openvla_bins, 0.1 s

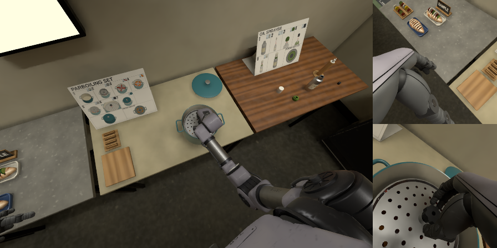R 87 -16 903, 2 41 91, -22 -89 40, 39, tips 15 20 124, 23 74 125, 5 74 125, -11 40 66, -27 38 59. L -468 256 420, 40 6 91, 90 -23 -38, 96, tips 15 12 123, 26 -105 124, 5 -106 125, -16 -106 122, -40 -102 103. Base. Head -35 66. Camera 933, 0 -41 -91

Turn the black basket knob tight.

128 128 128 127 112 90 105 128 128 128 128 128 128 128 128 128 128 128 128 128 128 128 128 128 128 128 128 128 255 128 128 128 128 128 128 128 128 128 128 128 128 128 128 128 128 128 128 128 128
